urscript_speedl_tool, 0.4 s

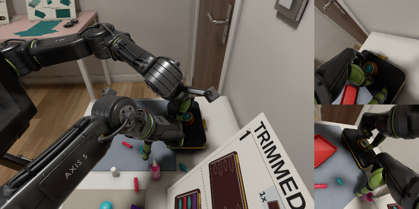R -3 426 318, 3 100 1, 85 -3 53, 73, tips 15 -12 123, 15 108 123, 6 43 75, -10 40 66, -21 39 60. L 64 416 424, 0 100 0, -47 0 -88, 32, tips 14 -14 124, 15 -79 125, 7 -43 69, -10 -40 60, -21 -39 55. Base. Camera 475, -4 66 75, 100 5 0

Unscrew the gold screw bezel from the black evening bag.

speedl(in_tool([0.001, 0.000, 0.000, 0.00, 0.00, 0.00]), a=5) # right
rq_move(67) # right
set_thumb([0.000, 0.000, 0.000]) # right
set_index([0.000, 0.000, 0.000]) # right
set_middle([0.000, 0.000, 0.000]) # right
set_ring([0.000, 0.000, 0.000]) # right
set_little([0.000, 0.000, 0.000]) # right
speedl(in_tool([0.005, -0.002, 0.001, 0.02, 0.00, 1.59]), a=5) # left
rq_move(170) # left
set_thumb([0.000, 0.000, 0.000]) # left
set_index([0.000, 0.000, 0.000]) # left
set_middle([0.000, 0.001, 0.005]) # left
set_ring([0.000, 0.001, 0.004]) # left
set_little([-0.001, -0.001, 0.007]) # left
set_base([0.000, 0.000, 0.000])
